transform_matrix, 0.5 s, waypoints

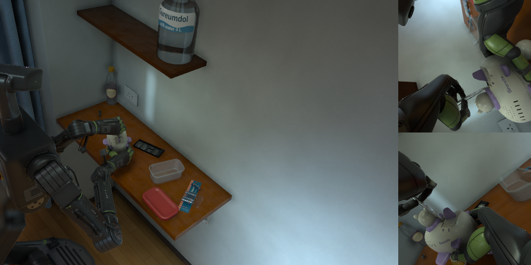R 463 19 81, 44 88 -20, 89 -45 -1, 73, tips 16 3 125, 21 92 126, 4 90 125, -12 85 121, -28 104 102. L 479 38 212, 82 52 -23, -53 85 0, 0, tips 17 -39 105, 19 -55 107, 6 -45 62, -10 -43 55, -22 -42 50. Base. Camera -292 -1062 1271, 61 49 -62, 71 -70 14
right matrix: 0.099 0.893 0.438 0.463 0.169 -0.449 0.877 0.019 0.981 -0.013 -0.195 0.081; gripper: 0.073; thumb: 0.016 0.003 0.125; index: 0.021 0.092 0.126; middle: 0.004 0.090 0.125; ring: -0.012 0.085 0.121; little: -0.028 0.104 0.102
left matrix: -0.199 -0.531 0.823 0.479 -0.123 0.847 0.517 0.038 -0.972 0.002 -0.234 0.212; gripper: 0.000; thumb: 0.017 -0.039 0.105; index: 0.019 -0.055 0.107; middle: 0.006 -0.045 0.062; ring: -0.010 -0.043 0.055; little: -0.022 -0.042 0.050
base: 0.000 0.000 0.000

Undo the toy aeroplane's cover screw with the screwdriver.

right matrix: 0.095 0.894 0.439 0.463 0.171 -0.449 0.877 0.020 0.981 -0.008 -0.196 0.081; gripper: 0.058; thumb: 0.020 0.057 0.112; index: 0.020 0.056 0.121; middle: 0.006 0.070 0.122; little: -0.028 0.105 0.101
left matrix: -0.240 -0.402 0.883 0.483 -0.033 0.913 0.407 0.033 -0.970 0.068 -0.233 0.223; thumb: 0.022 -0.059 0.093; index: 0.025 -0.031 0.085
